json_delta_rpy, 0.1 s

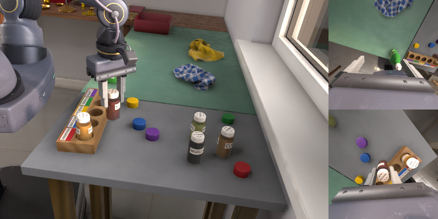R 393 -251 902, 0 0 -100, -84 -55 0, 37. L 451 157 1111, 0 0 -100, 0 -100 0, 110. Base. Camera 415 -882 1259, 15 84 -52, 99 -13 8

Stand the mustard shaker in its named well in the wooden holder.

{"right": {"position": {"x": -15.7, "y": -0.7, "z": -0.9}, "rotation": {"roll": 0.0, "pitch": -0.1, "yaw": -0.7}, "grip": 0.30}}
